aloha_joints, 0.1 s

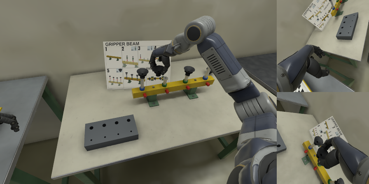R joints 46 76 -52 88 69 -86 0, 568 -216 267, 5 -1 -100, 86 51 4, 28, tips 14 24 124, 24 67 125, 6 66 125, -10 43 56, -22 41 51. L joints 87 70 -65 97 94 -86 -34, 422 381 192, 0 0 -100, -77 64 0, 52, tips 15 -13 124, 24 -81 125, 6 -80 125, -10 -40 66, -21 -39 60. Torso joints 573. Base. Head -13 45. Camera 112 -18 617, 69 -16 -71, -23 -97 0
[1.519, 1.225, -1.133, 1.693, 1.635, -1.498, -0.601, 0.54, 0.015, -0.013, 0.124, 0.024, -0.081, 0.125, 0.006, -0.080, 0.125, -0.010, -0.040, 0.066, -0.021, -0.039, 0.060, 0.797, 1.330, -0.912, 1.538, 1.207, -1.508, -0.002, 0.29, 0.014, 0.024, 0.124, 0.024, 0.067, 0.125, 0.006, 0.066, 0.125, -0.010, 0.043, 0.056, -0.022, 0.041, 0.051, 0.573, 0.000, 0.000, 0.000, -0.227, 0.784]

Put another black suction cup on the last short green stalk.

[1.520, 1.225, -1.133, 1.693, 1.635, -1.498, -0.601, 0.54, 0.015, -0.014, 0.124, 0.024, -0.081, 0.125, 0.006, -0.080, 0.125, -0.010, -0.040, 0.066, -0.021, -0.039, 0.060, 0.789, 1.369, -0.876, 1.378, 1.234, -1.496, -0.139, 0.14, 0.016, 0.039, 0.121, 0.023, 0.060, 0.123, 0.005, 0.059, 0.123, -0.010, 0.044, 0.056, -0.021, 0.041, 0.051, 0.573, 0.000, 0.000, 0.000, -0.225, 0.784]
